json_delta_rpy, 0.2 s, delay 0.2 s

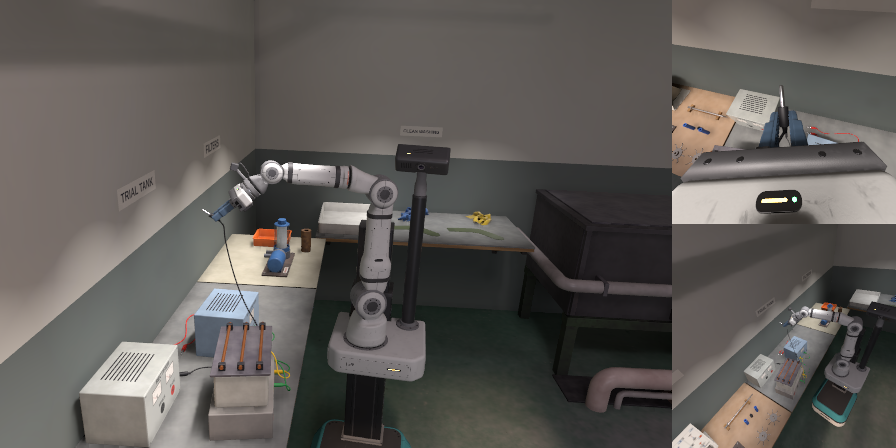R 255 -484 561, 35 -71 -62, -90 -44 0, 13. Base. Camera 1695 119 1048, -94 -14 -31, -16 99 4

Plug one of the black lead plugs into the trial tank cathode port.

{"arm": {"position": {"x": 0.0, "y": 0.0, "z": -17.8}, "grip": 0.00}}
